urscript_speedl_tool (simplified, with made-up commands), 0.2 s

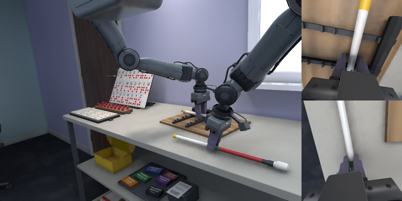R 196 339 711, -20 96 20, 70 0 71, 14. L 235 324 1051, 0 100 0, 79 0 61, 31. Base. Camera 358, -2 21 98, 100 8 0

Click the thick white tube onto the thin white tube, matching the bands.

right: speedl(in_tool([0.000, 0.000, 0.000, 0.00, 0.00, 0.00]), a=5)
right: rq_move(255)
left: speedl(in_tool([0.000, 0.000, 0.002, 0.00, 0.00, 0.00]), a=5)
left: rq_move(255)
set_base([0.000, 0.000, 0.00])
